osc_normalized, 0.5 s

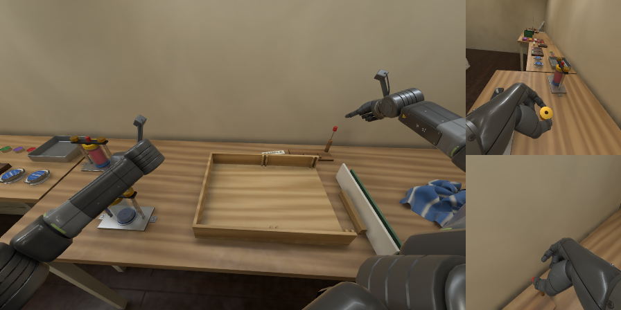R 447 -789 236, 71 7 -70, 10 -100 0, 22, tips 15 21 124, 15 72 125, 6 43 74, -10 40 66, -21 39 59. L 645 44 160, 65 -23 -72, -33 -94 0, 12, tips 15 -28 124, 15 -66 125, 7 -44 63, -10 -42 56, -22 -42 51. Base. Head -27 39. Camera 69 -44 578, 69 -35 -64, -46 -89 0

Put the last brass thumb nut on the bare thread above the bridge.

[0.000, 0.003, 0.001, 0.000, 0.000, 0.000, 0.55, 0.000, 0.000, 0.000, 0.000, 0.000, 0.000, 0.000, 0.000, 0.000, 0.000, 0.000, 0.000, 0.000, 0.000, 0.000, -0.167, 0.336, 0.234, 0.001, 0.001, -0.522, 1.00, 0.000, 0.000, 0.000, 0.000, 0.000, 0.000, 0.000, 0.000, 0.000, -0.003, -0.007, -0.008, 0.000, 0.000, 0.000, 0.000, 0.000, 0.000, 0.000, 0.000]
